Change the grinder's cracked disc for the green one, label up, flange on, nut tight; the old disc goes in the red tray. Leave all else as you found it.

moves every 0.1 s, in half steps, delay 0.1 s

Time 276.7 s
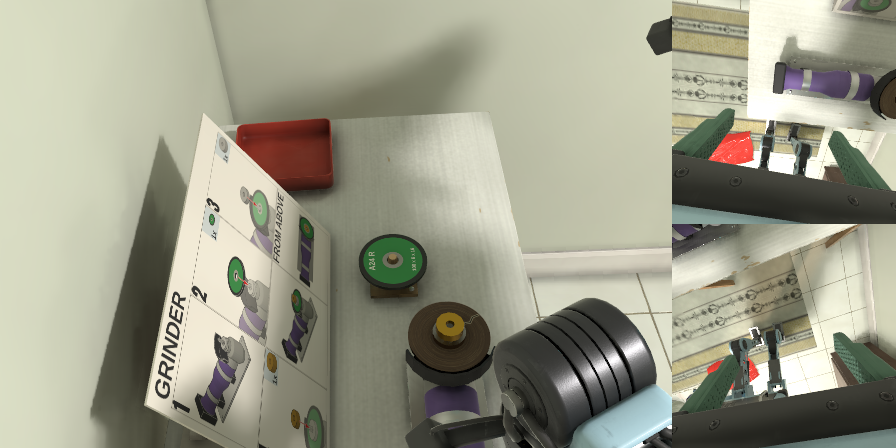C548 R590635385501600500511500599110e625607450 L527650302499600499511501599110e568613240

hold
B500499501
B502496502
B503492505
B505488508
B506484510
B508480512
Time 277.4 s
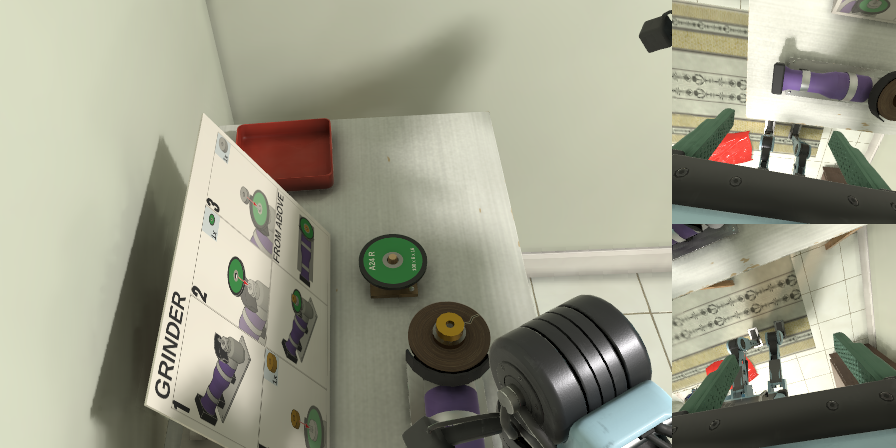C548 R588635387501600500510500600110e622607452 L526650303499600499509501600110e569613242

B509477514
B510474516
B512472518
B513469520
B514467521
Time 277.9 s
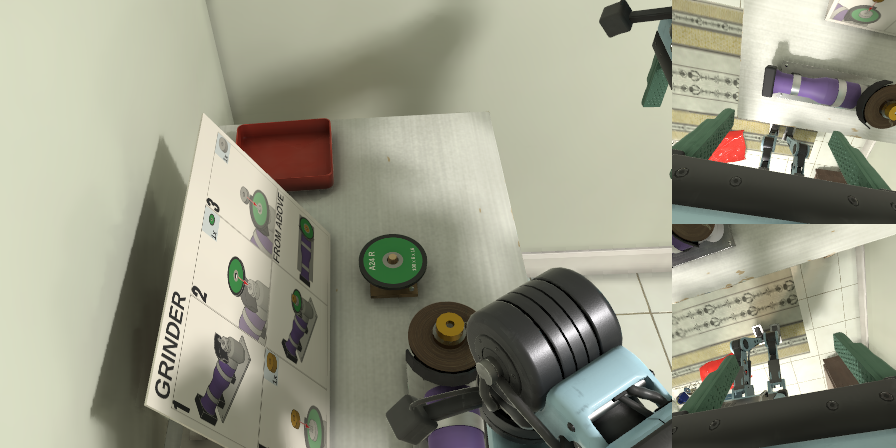C548 R581635396501600500504500600110e610607463 L523650309499600499504501600110e569613249

B514466522
B514464523
B515463523
B516463523
B516463523
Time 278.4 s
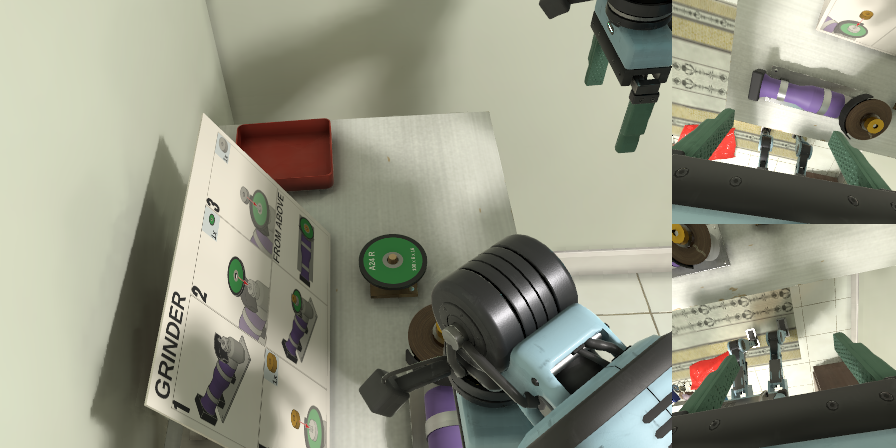C548 R568635408501600500495500600110e592607477 L518650316499600499495501600110e569613261

B515463524
B514464523
B514466522
B514467521
B513469520
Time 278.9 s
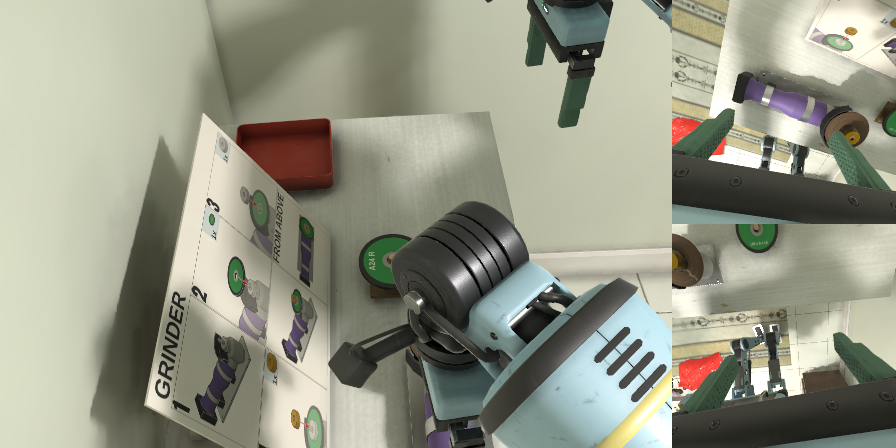C548 R554635419501600500487500599110e571607490 L512650323499600499486501599110e568613273

B512471518
B510474516
B509477515
B508480513
B507484510
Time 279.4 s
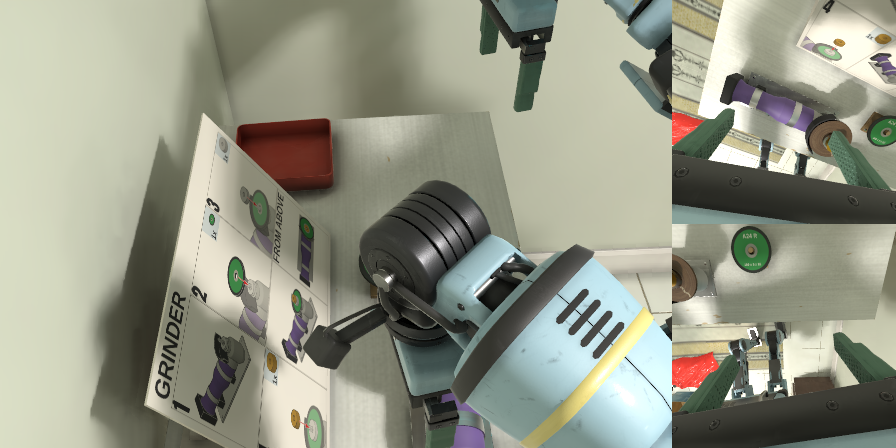C548 R542635427501600500480500598110e555607498 L507650328499600499480501598110e566613281

B505487508
B503491506
B502495503
hold
hold
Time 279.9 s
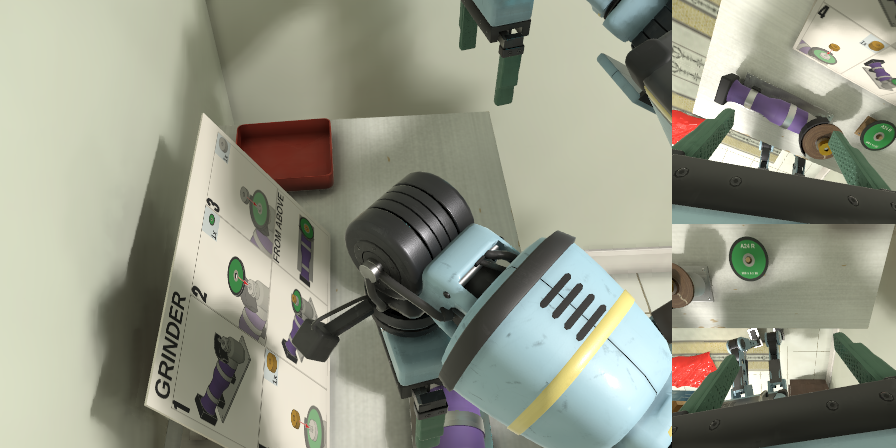C548 R537635430501600500477500597110e548607502 L505650330500600499477501597110e565613285

hold
hold
hold
hold
hold
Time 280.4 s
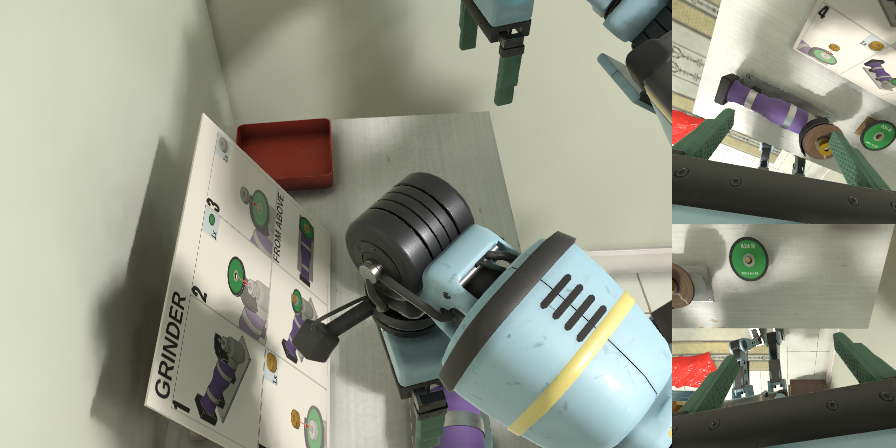C548 R537635429501600500477500597110e548607501 L505650330500600499477501597110e565613285

R500500500500546500460 L509500477
R500500500500592500460e512486505 L520500449
R501500498500608500460 L528500427
R501500498500610500460e514482502 L533500418
R500500500500610500472 L533500415
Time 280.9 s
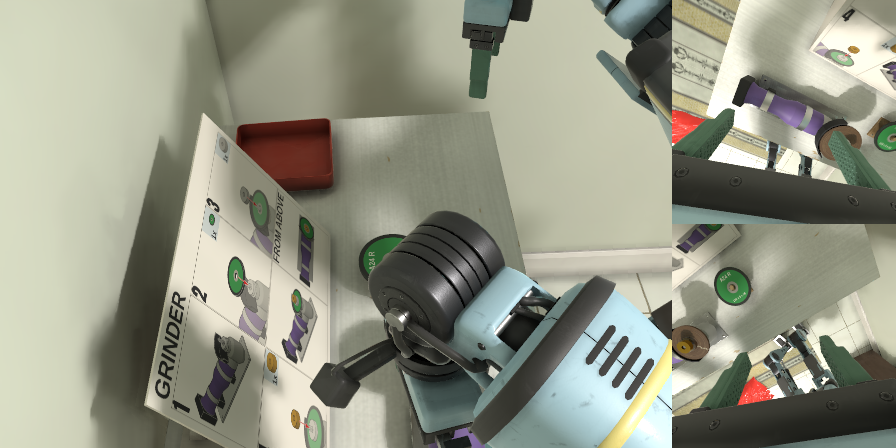C548 R537635429501600500541499591073e550605502 L510650318499600499477501597110e570614277

R500498500500608500500e516480503 L535498416
R500500500500606500500e507490501 L532498422
R500500500500606500500 L527500431
R500500500500604500500 L521500444
R498500499500602500500e498500499 L516500456e528500479
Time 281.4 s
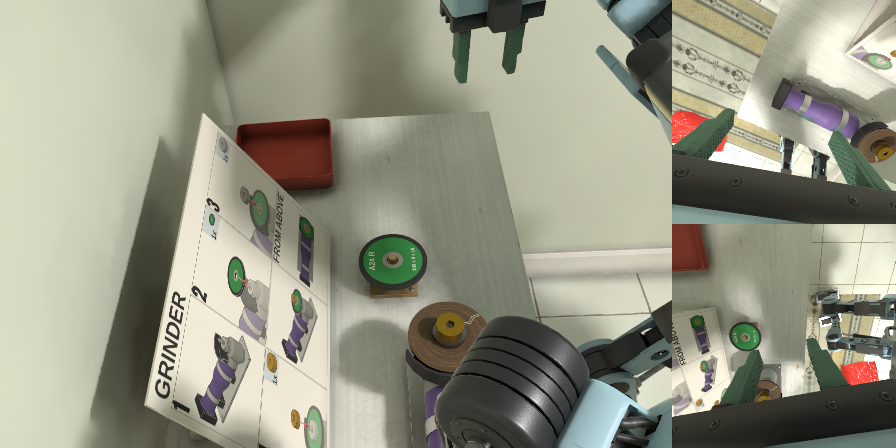C548 R537635429501600500599499511052e552601503 L518650297499600499477500597110e582617263

R494512482500578500500e480508486 L511500475
R488524458500550503500e462510468
R484534436500534503500e449510449
R481542421500528500500e448502437
R480546415498528499500e455494430
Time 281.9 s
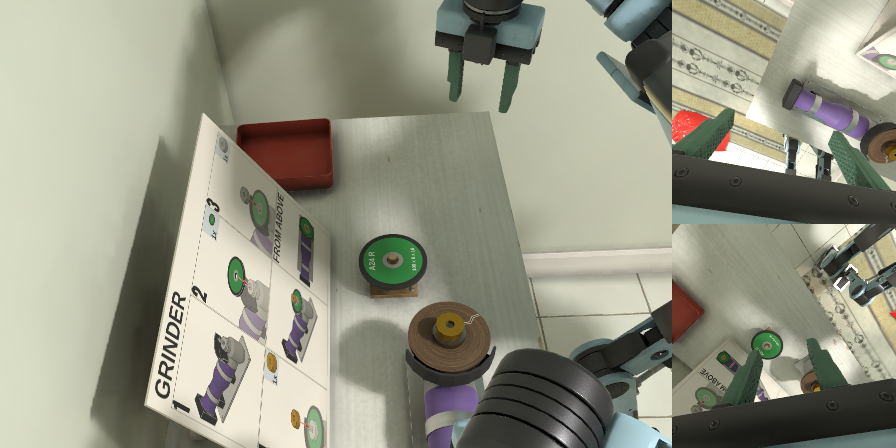C548 R534641419500600500589500455052e545603496 L520650293500600499477501597110e586617260

R479548417499528502500e453506429
R479548417499528502500e454512424
R479546417498528499500
R480546415500528500500
R480548415499528502500
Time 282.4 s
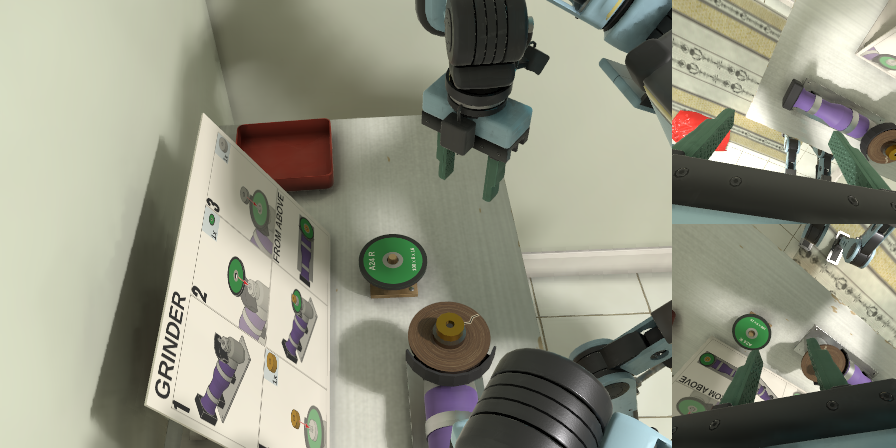C548 R529654395501600501574500433052e533604475 L520650293500600499477501597110e586617260

R478546415499528502500
R478546418499530502500
R481544421499530502500
R481540426499528502500
R485534440500528500500e497508439
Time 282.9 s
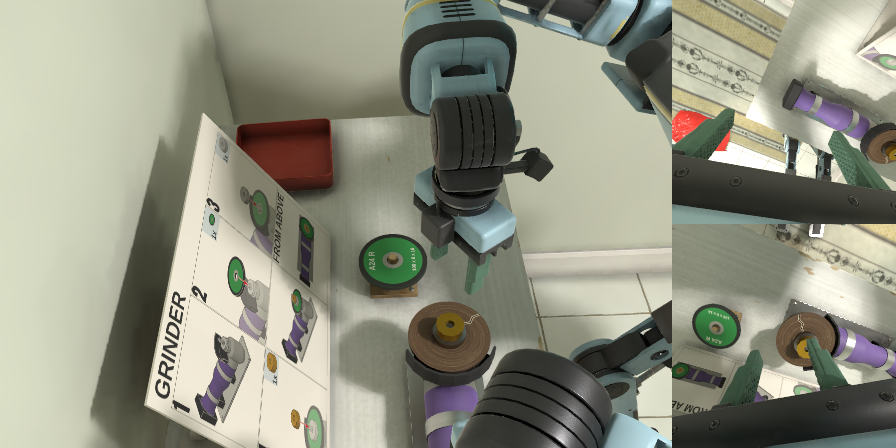C548 R524666373500600501553501415052e527607452 L520650293500600499477501597110e586617260

R488526456499528502500e499506457
R492514475499518502500e501502477 L500500500
hold
R498498499
hold
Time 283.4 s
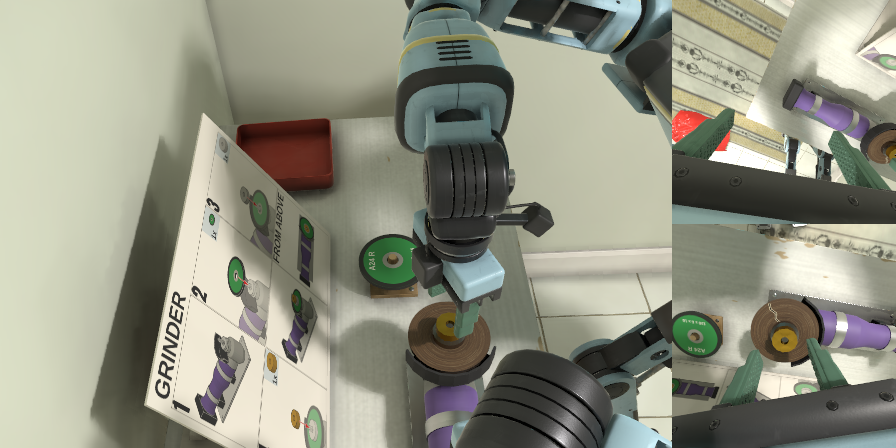C548 R522671365500600500538501408052e526608442 L520650292500600499477501597110e586617260

hold
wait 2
R504522501
R504544501
R503548500
R503538500
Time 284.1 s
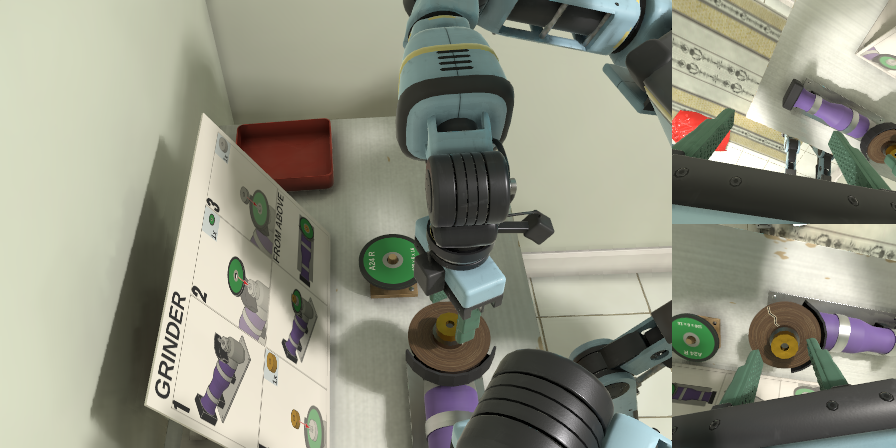C548 R522676364500600500538500408052e526611442 L520650293500600499477501597110e586617260

R502522501
R500506500
hold
R500500500500500500460
R500500500500500500460
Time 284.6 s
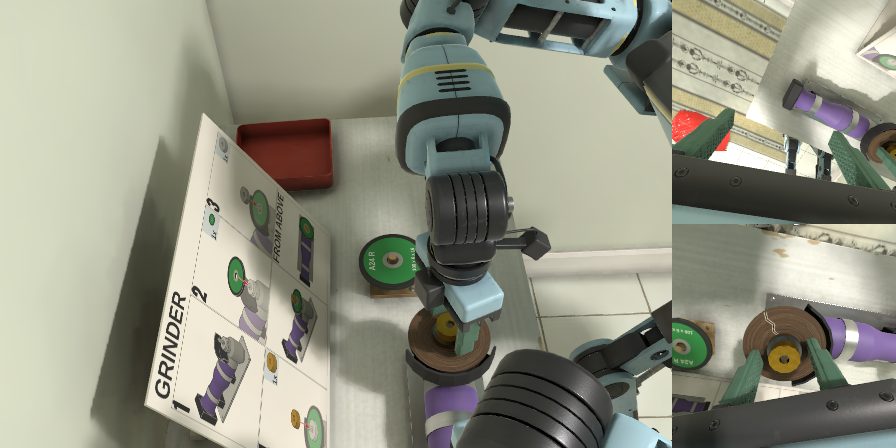C548 R522681365500600500538500408052e525613441 L520650292500600499477501597110e586617260

R500500500500500500460
R500500500500500500466
R500500500500494500500
R500500500500458500500
R500500500500418500500
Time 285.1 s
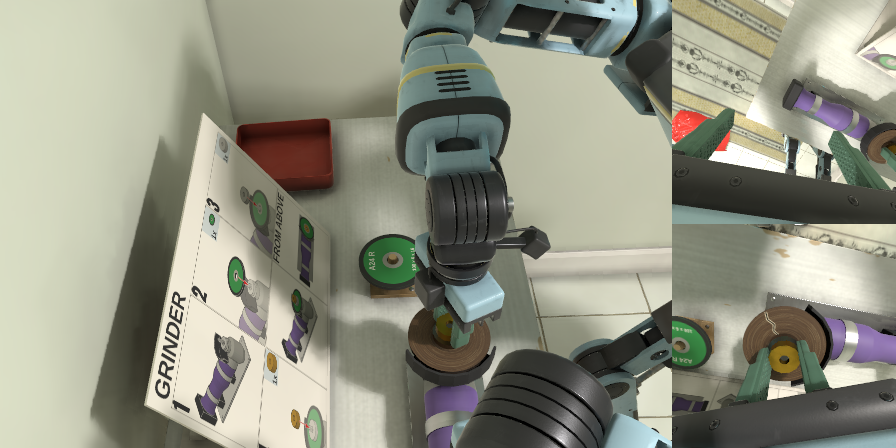C548 R522681365500600500544500410030e525613441 L520650292500600499477501597110e586617260

R500500500500400500500
R500500500501396498500e496514502
R500500500501396498500
R501500498501396498500
R501500498503396500500
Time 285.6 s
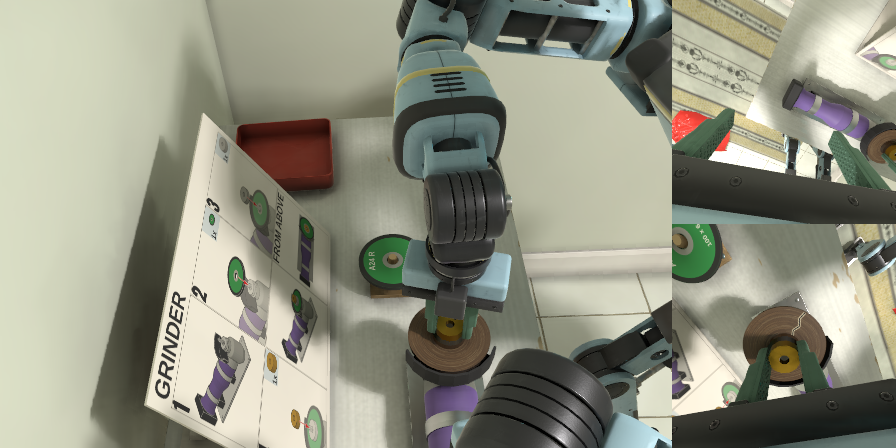C548 R522681365500600500599500484030e523618442 L520650293500600499477501597110e586617260

R501500498502398501500
R501500498502398501500e498508499
R503500500502396501500
R503500500502396501500
R503500500503396500500
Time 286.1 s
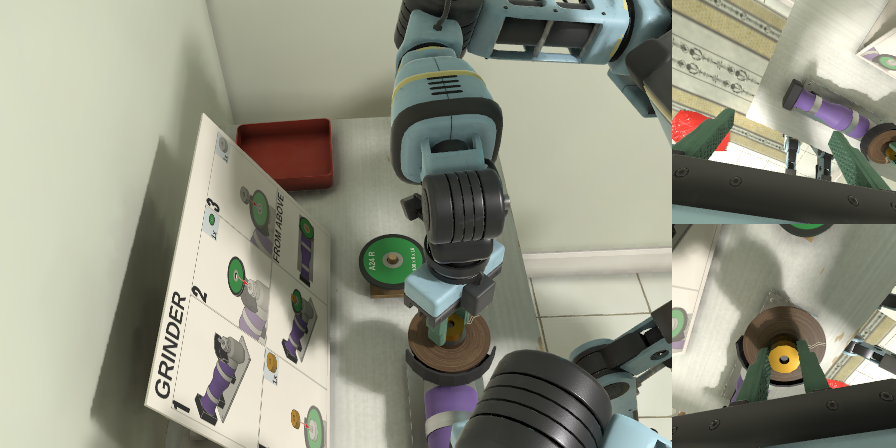C548 R522681365500600500568500573030e522622443 L520650292500600499477501597110e586617260

R503500500503396500500
R504500501502396501500e498508499
R504500501502396501500
R504500501503396500500
R504500501503396500500
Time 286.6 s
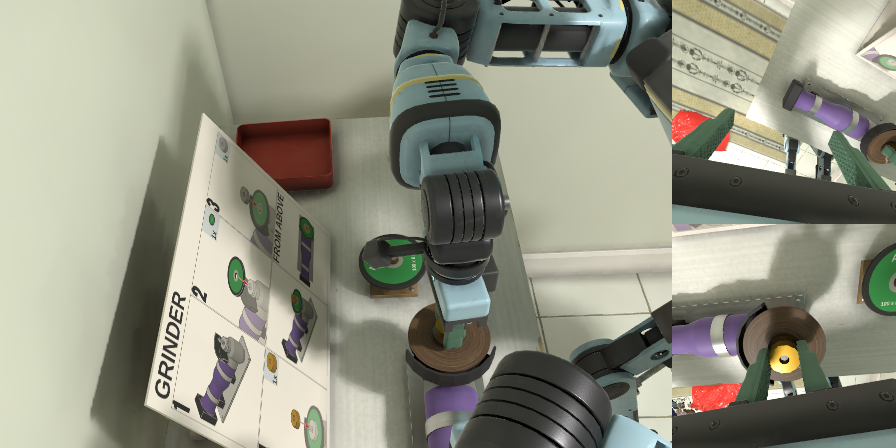C548 R522681364500600499477501597030e522625443 L520650292500600499477501597110e586617260

R505500504502396501500
R505500504502396501500e500502497
R503500505504404501500
R503500505503434503500
R503500505503468503515
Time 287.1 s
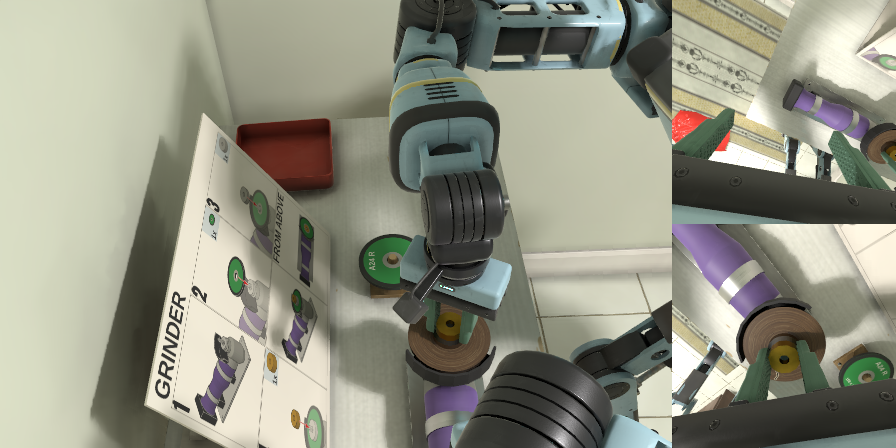C548 R522681364501600499408501540030e521628443 L520650292500600499477501597110e586616260

hold
hold
R499500502502500501500
R498500499500508500500
R498500499500546500500
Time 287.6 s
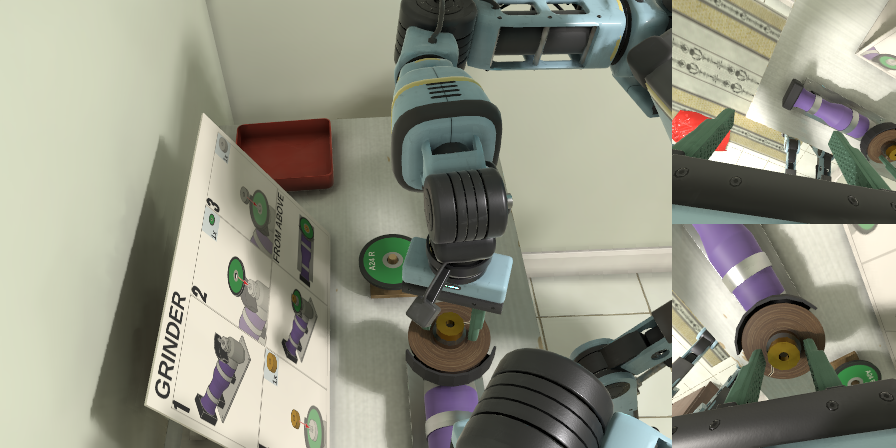C548 R522681365500600500405500533045e522628443 L520650293500600499477501597110e586617260

R500500500500588500500
R500500500500606500500e501486498
R500500500500610500500
R500500500500610500500
R500500500499610502500
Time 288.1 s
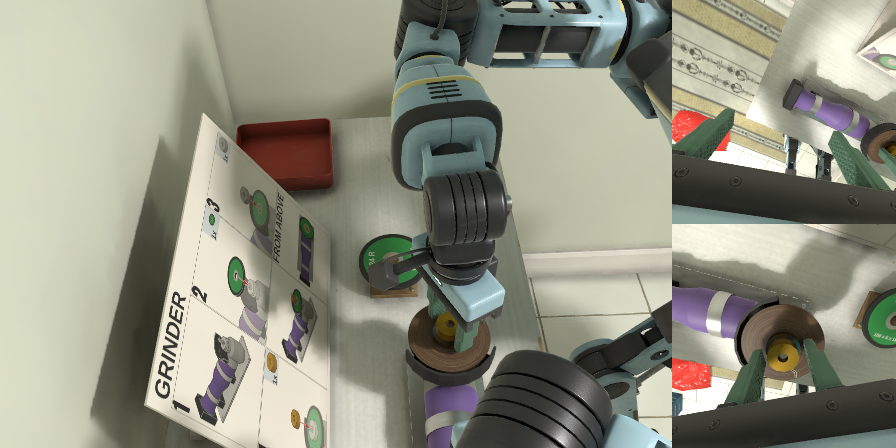C548 R522681365500600500463500593045e522626442 L520650292500600499477501597110e586617260

R500500500497610500500e503484500
R500500500498610499500
R500498500500610500500
R501498498500608500500
R503500500498608499500e503486500
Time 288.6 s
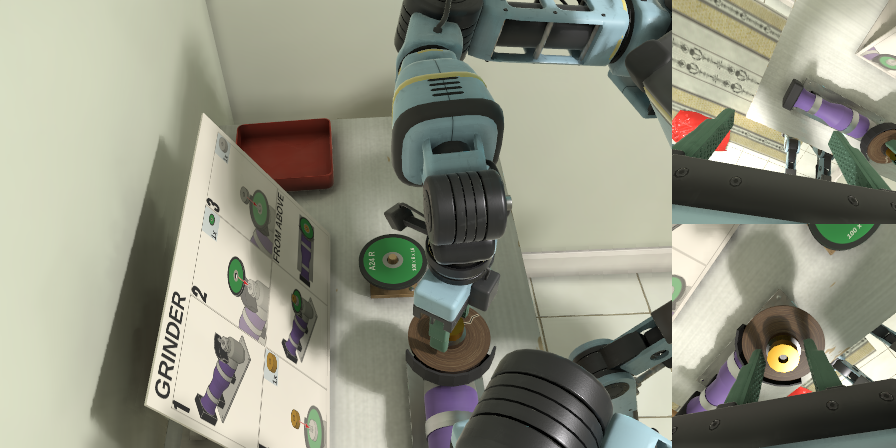C548 R522681364500600500562500578045e522623442 L520650293500600499477501597110e586617260

R500500500499610502500
R499500502499610502500
R500500500498610499500e504482498
R500500500500610500500
R501500498500610500500
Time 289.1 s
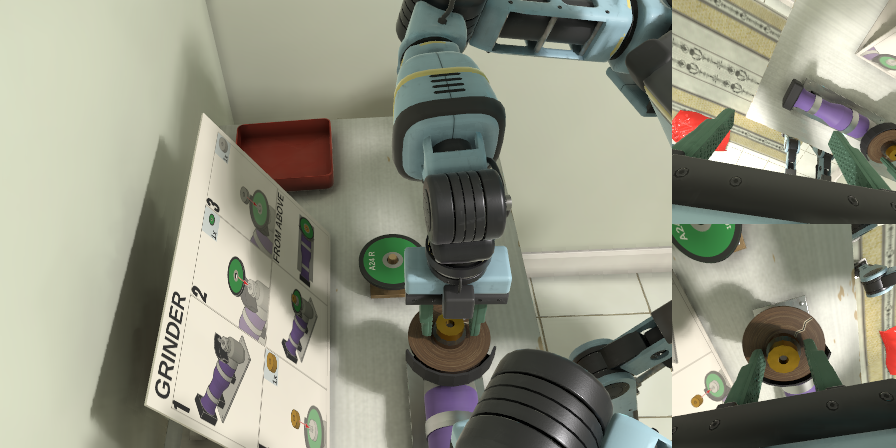C548 R522681365500600500599500485045e523618442 L520650293500600499477501597110e586617260

R502502501500608500500
R499498502499608502500e505482497
R500498500499610502500
R501500498498610499500e507480495
R500500500498610499500
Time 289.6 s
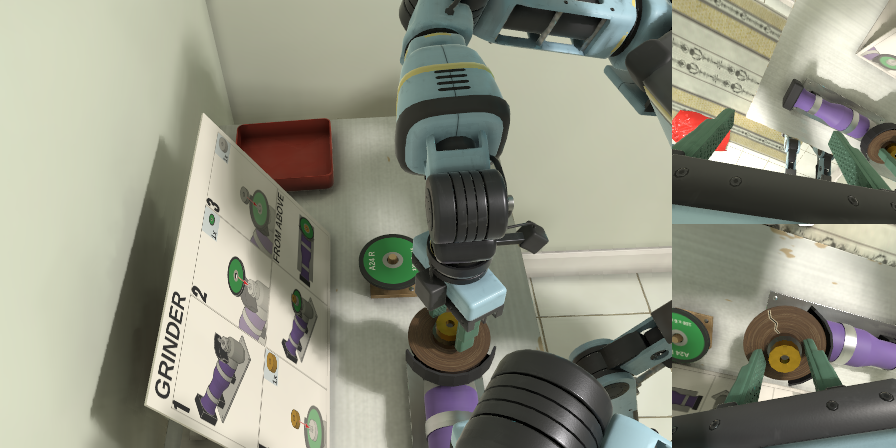C548 R522681365500600500537500407045e525614442 L520650292500600499477501597110e586617260

R500500500500610500500
R500500500500608500500e509476492
R500500500500608500500
R501498498500610500500
R501500498500604500500
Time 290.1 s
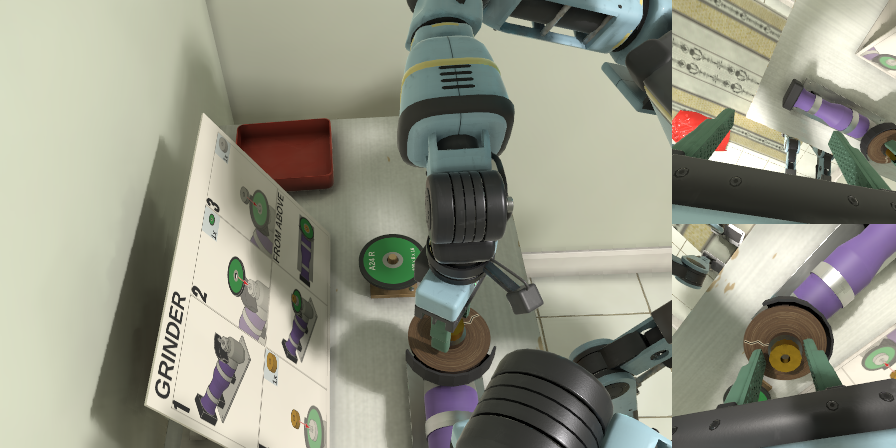C548 R522681365500600500438500421045e527608440 L520650292500600499477501597110e586617260

R500500500500570500500e510480495
R500500500498532499500
R500500500500510500500
hold
hold
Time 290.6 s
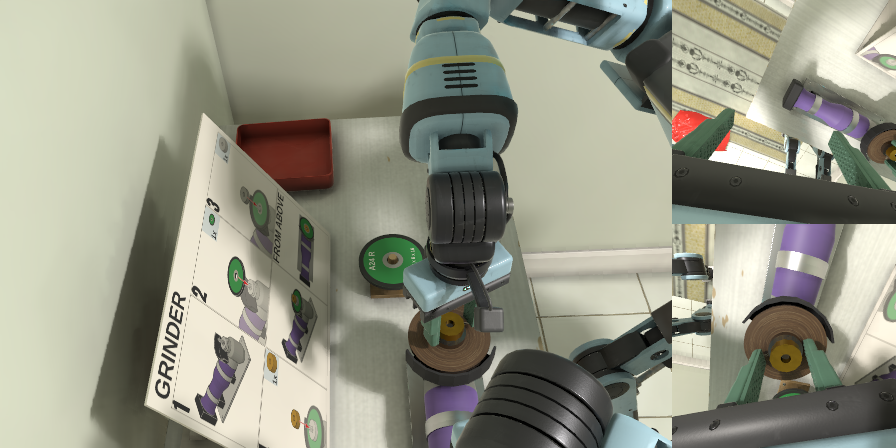C548 R522681364500600500410500456045e529604439 L520650293500600499477501597110e586617260

R500500500500500500460
R500500500500500500460
R500500500500500500460
R503500503501498498469
hold
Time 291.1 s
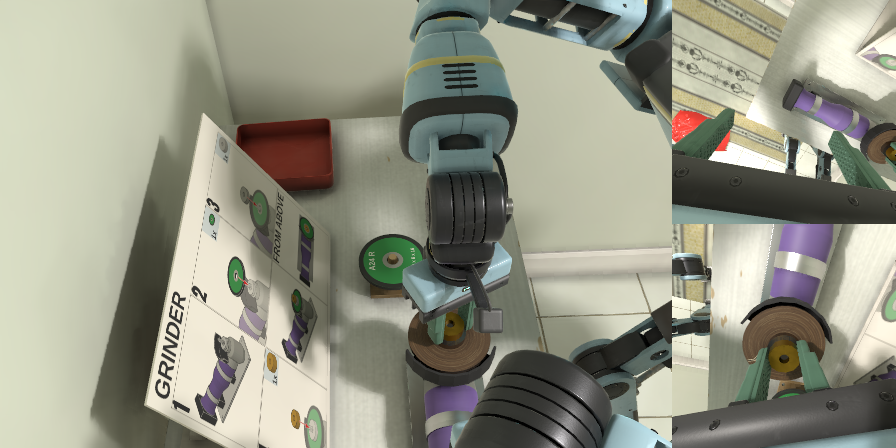C548 R522681364500600500410500456030e529604439 L520650292500600499477501597110e586617260

R503500503500500500500
hold
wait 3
R503500503501454498500
R503500503501408498500
R502500501501390498500
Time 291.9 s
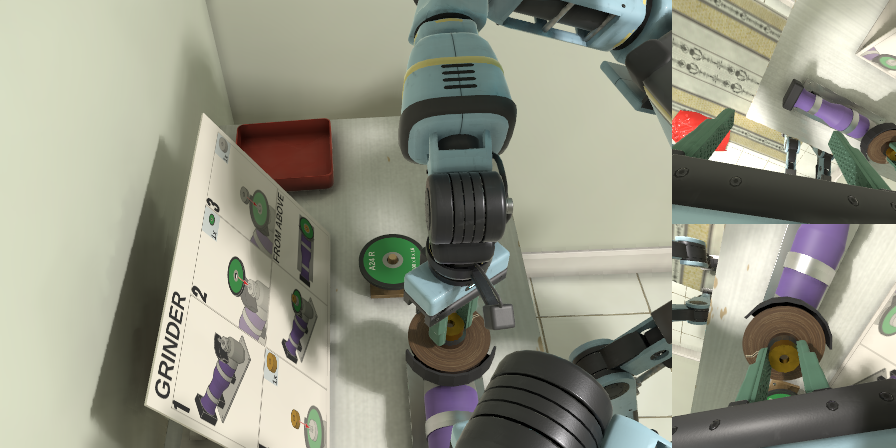C548 R522681364500600500423500436030e528605439 L520650292500600499477501597110e586617260

R502500501501388498500
R500500503503390500500
R500500503502390501500e495514503
R502500501502390501500
R502500501502390501500
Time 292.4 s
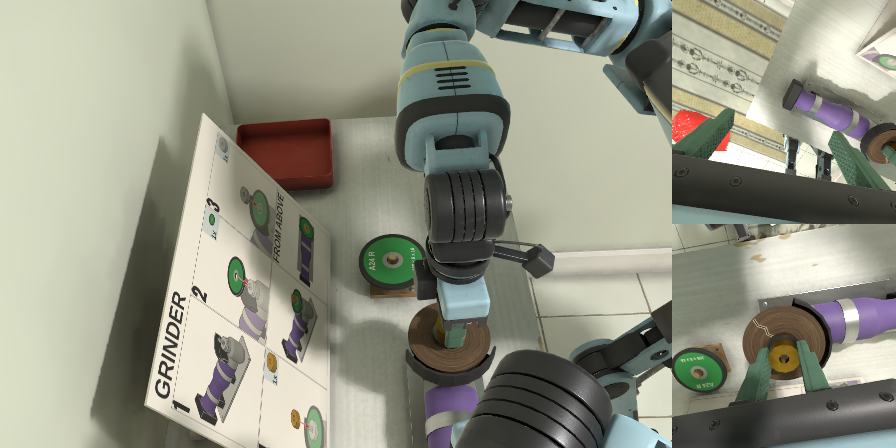C548 R522681364500600499518499402030e525611441 L520650292500600499477501597110e586617260

R500500500502390501500
R500500500502390501500
R500500500502390501500
R500500500502390501500
R500500500502390501500e497512500
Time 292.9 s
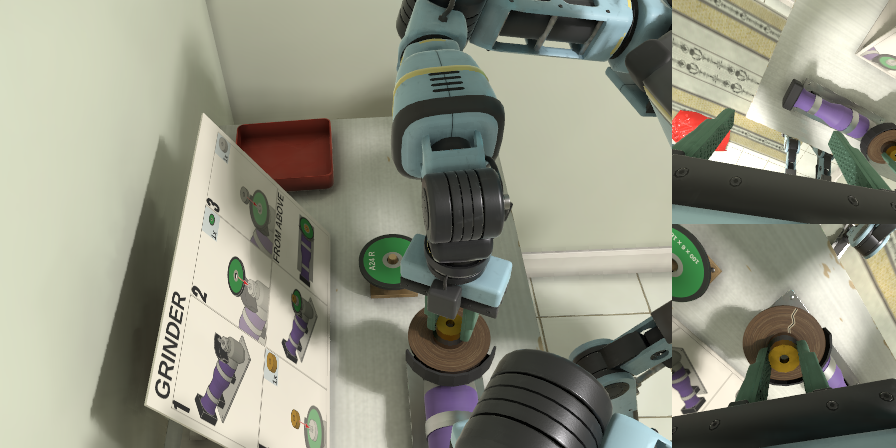C548 R522681365501600500594499466030e523618442 L520650293500600499477501597110e586617260

R500500500500390503500
R500500500500390503500
R503500500500390503500
R503500500500392503500e499506502
R503500500500390503500
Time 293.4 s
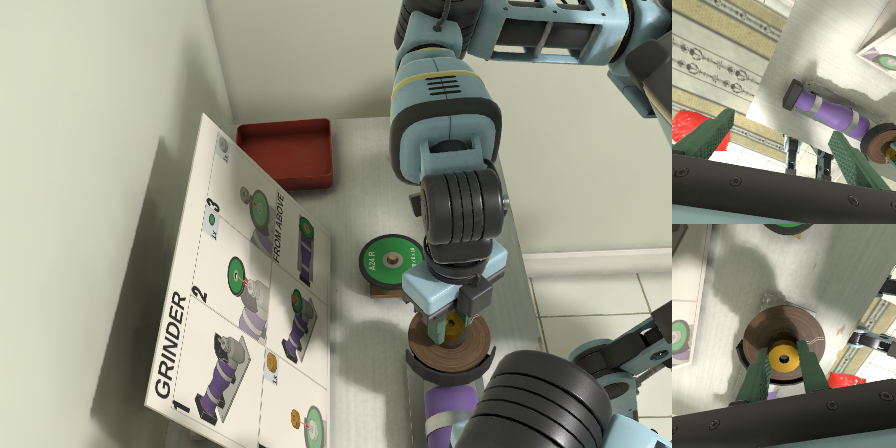C548 R522680364501600500577499564030e522622443 L520650292500600499477501597110e586617260

R503500500502390501500
R503500500500390500500
R503500503500390500500
R503500503500390500500e499508502
R503500503500390500500
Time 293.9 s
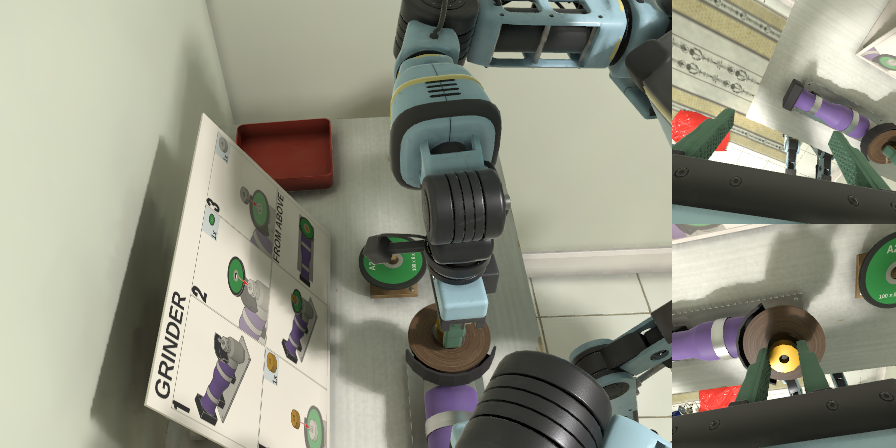C548 R522680364500600500483500599030e522625443 L520650292500600499477501597110e586617260

R503500503502390501500
R503500503502390501500
R503500503502396501500
R502500504502430501500
R502500504502466501515
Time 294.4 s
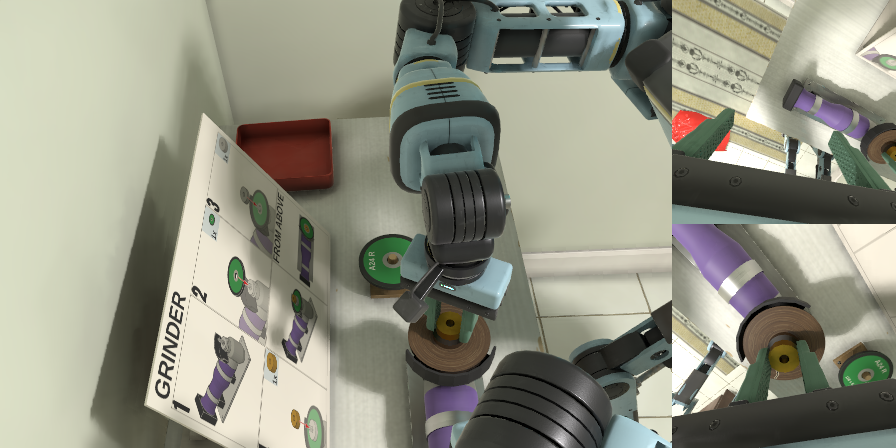C548 R522680364500600499408501540030e521628442 L520650292500600499477501597110e586617260

hold
hold
hold
R500502500500508500500
R500500500500546500500e501488498
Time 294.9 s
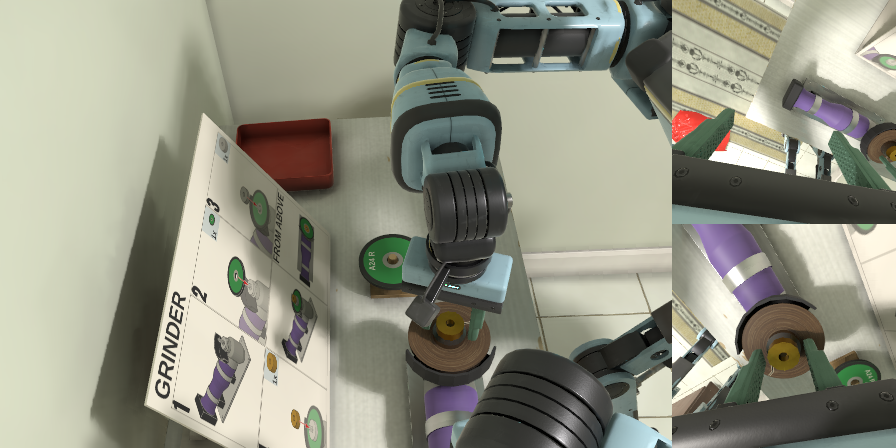C548 R522680365500600500406500533045e521629443 L520650293500600499477501597110e586617260

R500500500500588500500
R500498500500606500500
R500500500498608499500
R498500499497610500500e500488500
R500500500499610502500
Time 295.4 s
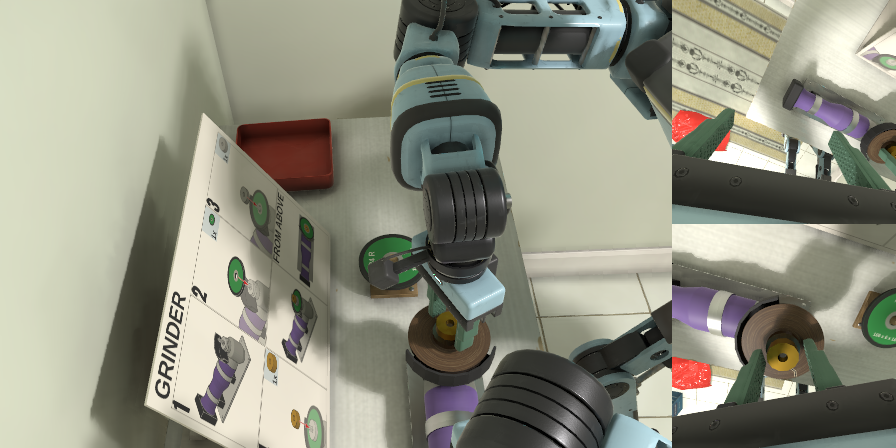C548 R522680365500600500463500593045e522626443 L520650292500600499477501597110e586617260

R501500498500610500500
R501502498500610500500e503488497
R500500500500610500500
R502498501498610499500
R500498500497610500500e503484503
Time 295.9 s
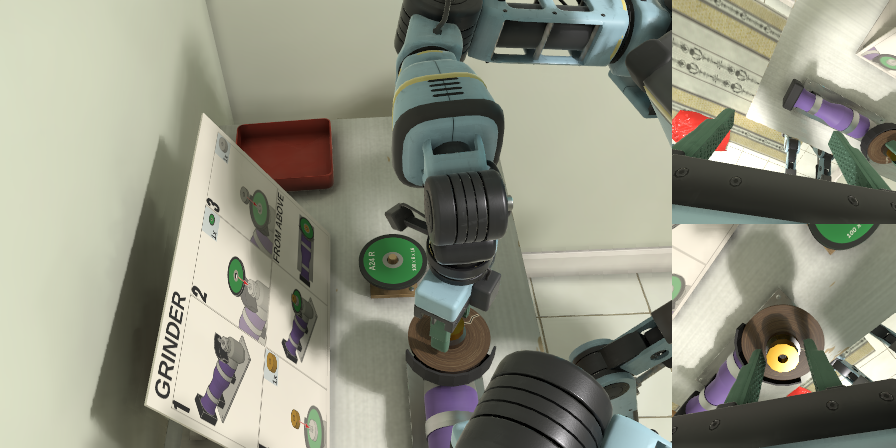C548 R522680364500600501562500578045e522623442 L520650292500600499477501597110e586617260

R500500500500608500500
R500500500500608500500
R500500500499610502500e504482498
R500500500500610500500
R500500500498610499500
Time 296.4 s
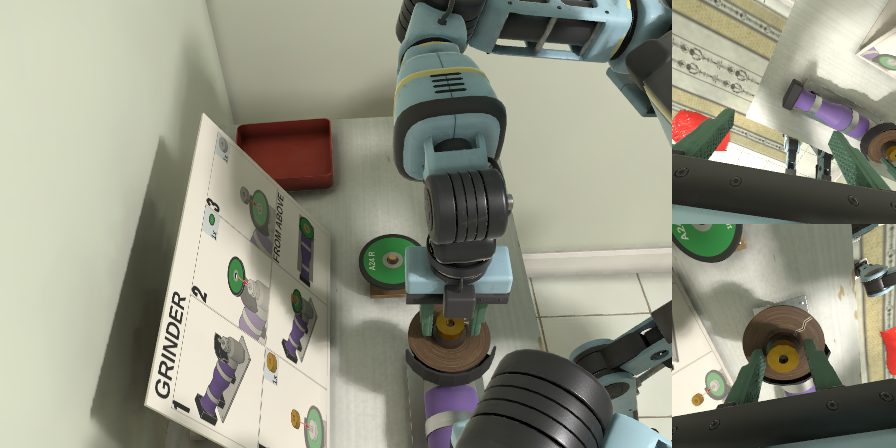C548 R522680365500600500599500486045e523619442 L520650293500600499477501597110e586617260

R500500500498610499500e506480500
R500500500500610500500
R500498500500610500500
R500500500500608500500
R500500500500608500500e508476494
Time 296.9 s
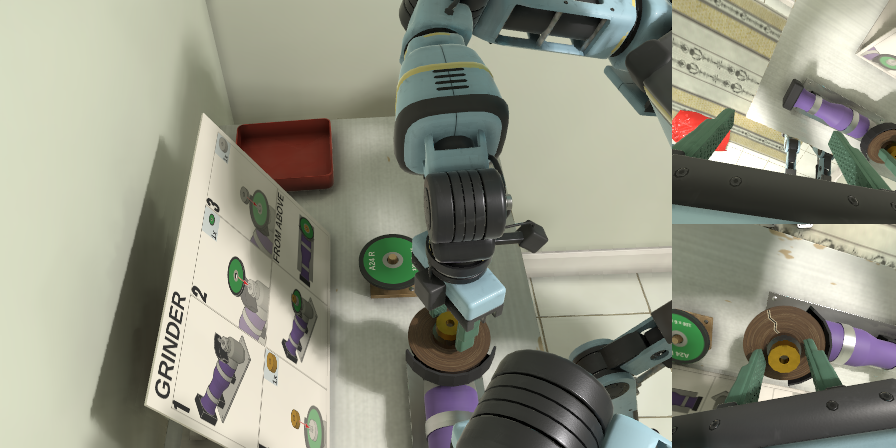C548 R522680365500600500537500407045e525614442 L520650292500600499477501597110e586617260

R500500500500610500500
R500498500500610500500
R501500498500610500500
R501500498500608500500
R500500500500602500500e514470493
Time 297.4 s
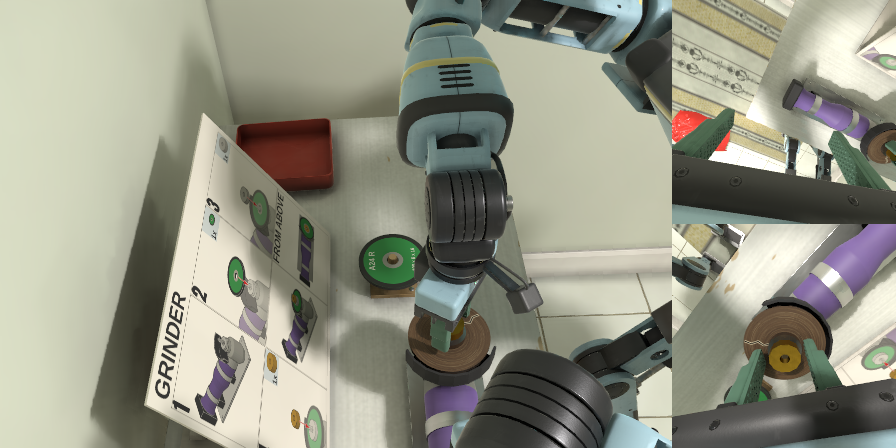C548 R522680364500600500438500422045e527608440 L520650293500600499477501597110e586617260

R500500500500570500500
R500500500500532500500
R500500500500510500500
hold
hold
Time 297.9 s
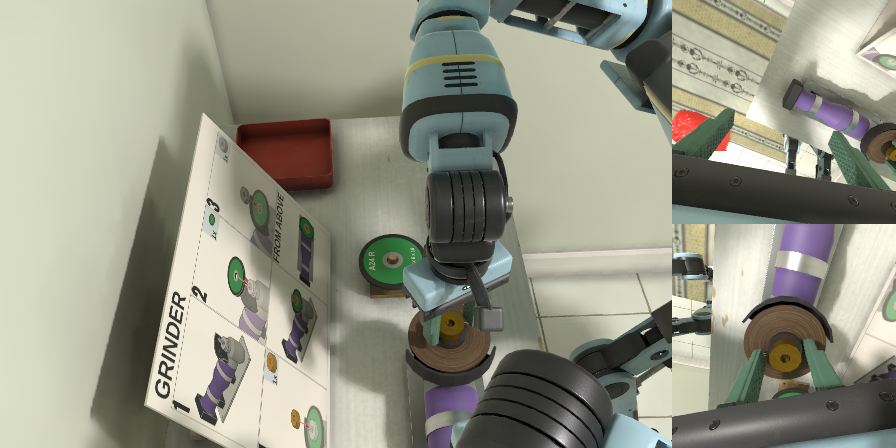C548 R522680364500600500410500456045e529604439 L520650292500600499477501597110e586617260

R500500500500500500460
R500500500500500500460
R500500500500500500461
hold
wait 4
R503500503500452500500
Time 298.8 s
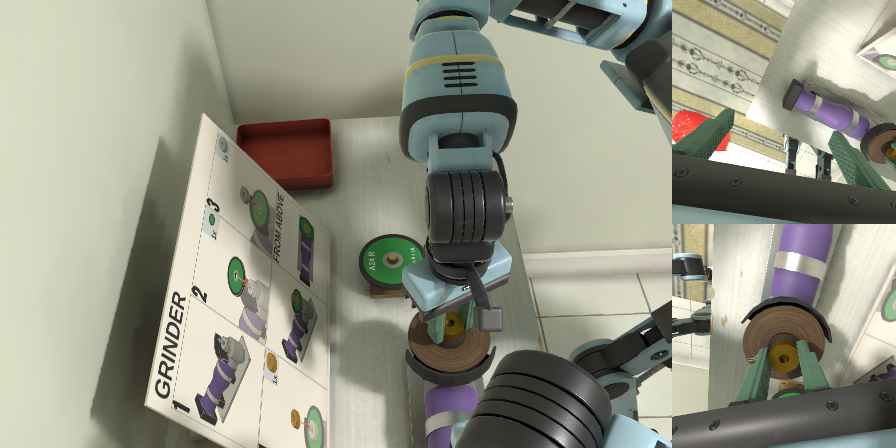C548 R522680364500600500410500456030e529604439 L520650292500600499477501597110e586617260

R503500503500406500500
R502500501501392498500
R502500501503390500500
R502500501500388500500
R502500501500390500500
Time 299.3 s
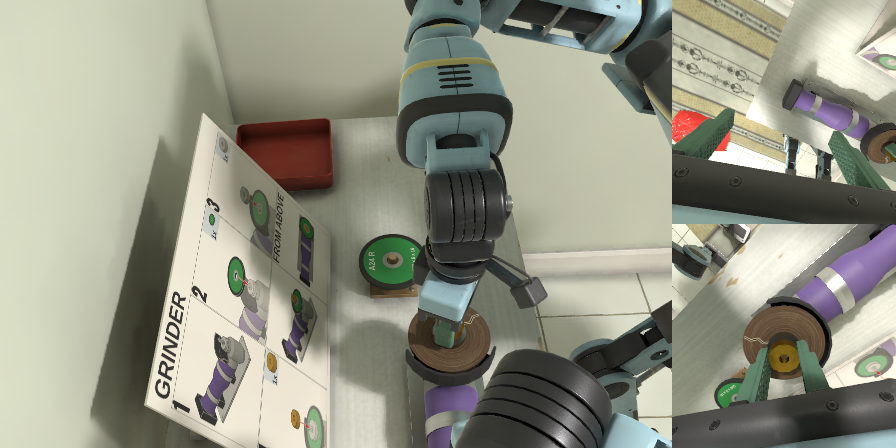C548 R522680364500600500466500406030e526609441 L520650293500600499477501597110e586617260

R502500501502390501500
R502500501502390501500e495516503
R502500501502390501500
R500500500502390501500
R500500500502390501500
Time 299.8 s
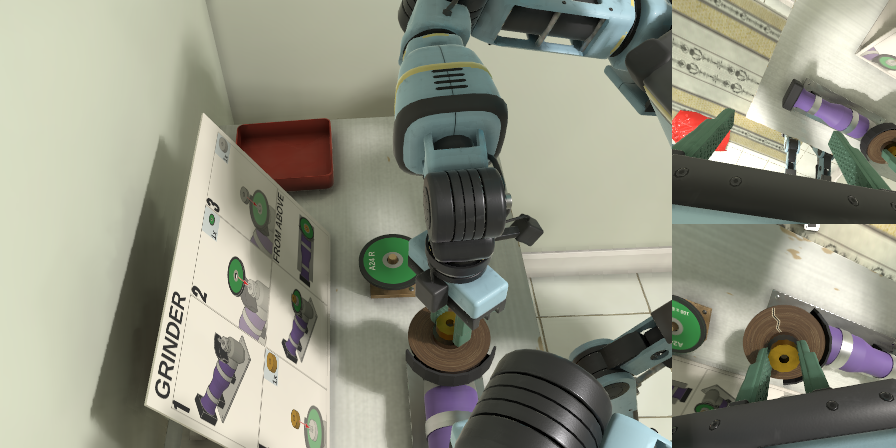C548 R522680364500600500564499424030e524615442 L520650292500600499477501597110e586617260

R500500500502390501500e497512500
R502500501502390501500
R502500501502390501500
R502500501502390501500
R502500501502390501500
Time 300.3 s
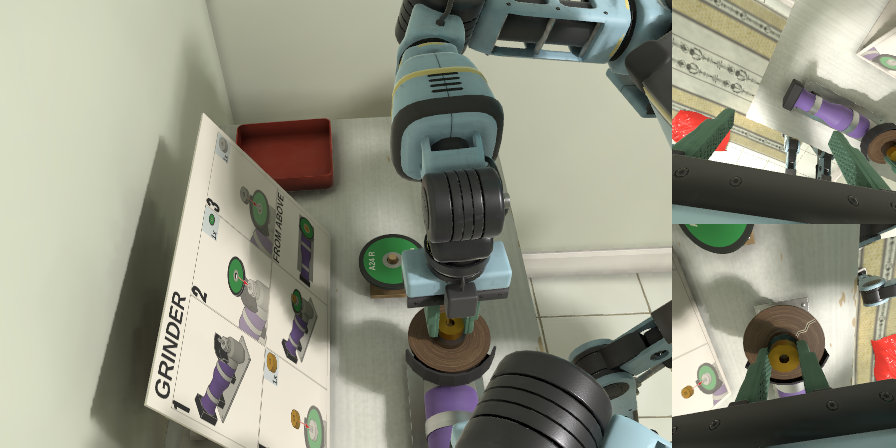C548 R522680364501600500598499517030e523620443 L520650292500600499477501597110e586617260

R502500501502390501500e498508499
R502500501502390501500
R502500501502390501500
R502500501500390500500
R502500501500390500500
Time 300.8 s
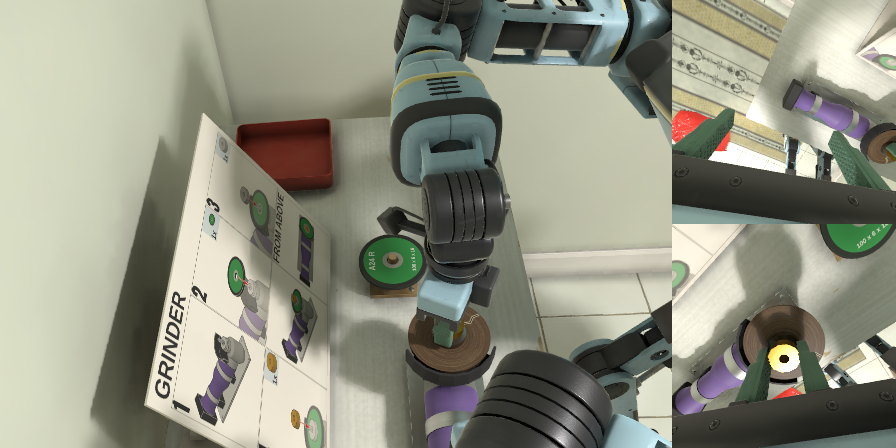C548 R522680364500600500534500594030e522624442 L520650292500600499477501597110e586617260

R503500503502390501500e499508502
R503500503502390501500
R503500503500390500500
R503500503502390501500e499508502
R502500504502398501500
